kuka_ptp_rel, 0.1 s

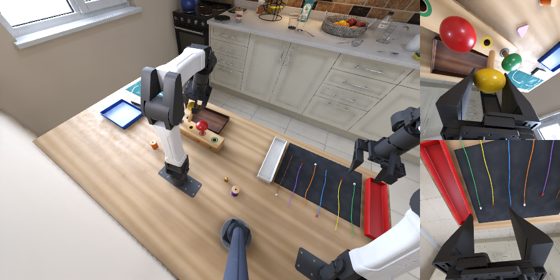R joints 2 25 73 82 91 -1, 397 -296 124, 0 -3 -100, -4 100 -3, 75. L joints -12 3 93 76 107 6, 318 402 161, 7 31 -95, -34 90 27, 58. Camera -97 40 638, 51 33 -79, 54 -84 0

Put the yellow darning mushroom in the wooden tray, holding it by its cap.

L: PTP_REL {A1 1.54, A2 1.40, A3 -0.71, A4 -0.03, A5 0.80, A6 -6.39}
L: GRIP(56.0)
